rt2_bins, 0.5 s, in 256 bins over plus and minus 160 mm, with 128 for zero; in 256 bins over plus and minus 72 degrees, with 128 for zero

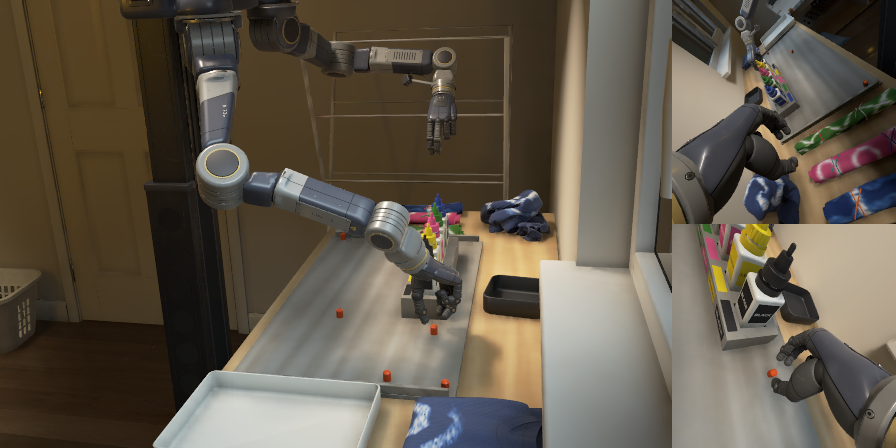R 519 -304 51, 0 0 -100, 71 71 0, 28, tips 15 26 124, 24 68 125, 6 68 125, -10 40 66, -22 39 60. L 464 349 227, 1 0 -100, 1 100 0, 37, tips 15 -21 124, 24 -73 125, 6 -73 125, -10 -40 66, -21 -39 59. Base. Camera 652 -1601 674, -22 92 -32, 97 22 -5

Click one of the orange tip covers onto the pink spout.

0 128 128 115 128 128 128 209 128 132 128 128 124 128 128 124 128 128 128 128 128 128 128 128 128 128 128 128 128 156 128 128 128 128 128 128 128 128 128 128 128 128 128 128 128 128 128 128
